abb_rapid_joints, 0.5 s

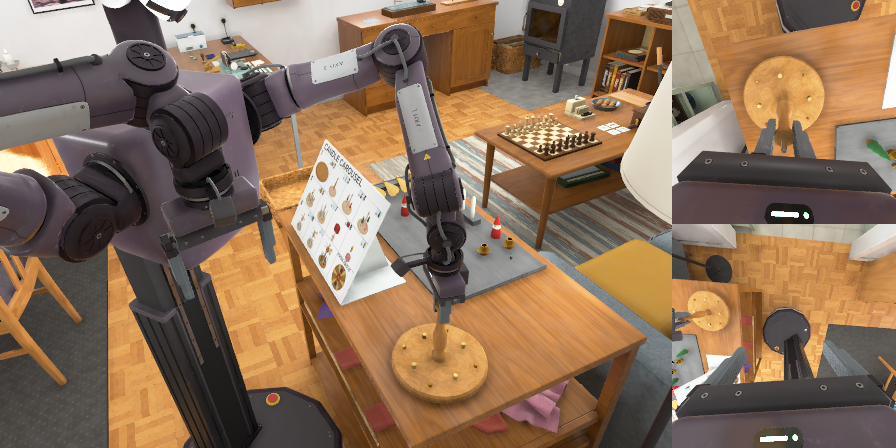R joints 163 47 -116 138 -75 54 -154, 292 -165 1242, 0 0 -100, -50 -87 0, 110. L joints 109 25 -135 95 -52 13 -164, 498 157 941, 0 0 -100, -60 80 0, 23. Torso joints 814. Base. Camera 690 -515 1651, -43 70 -57, 88 47 -9
T_ROB_R: MoveAbsJ [163.2,46.8,-115.8,137.9,-75.5,54.3,-153.5], vmax, fine, tool0;
T_ROB_R: g_MoveTo 110.0;
T_ROB_L: MoveAbsJ [108.6,24.5,-134.9,95.3,-52.0,13.4,-164.4], vmax, fine, tool0;
T_ROB_L: g_MoveTo 22.9;
Set_torso [814.2];
Set_base [0.0,0.0,0.0];

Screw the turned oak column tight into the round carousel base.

T_ROB_R: MoveAbsJ [163.3,46.9,-115.8,137.9,-75.5,54.3,-153.5], vmax, fine, tool0;
T_ROB_L: MoveAbsJ [108.7,24.5,-135.1,95.3,-51.8,13.5,-165.2], vmax, fine, tool0;
T_ROB_L: g_MoveTo 33.7;
Set_base [0.0,0.1,0.0];
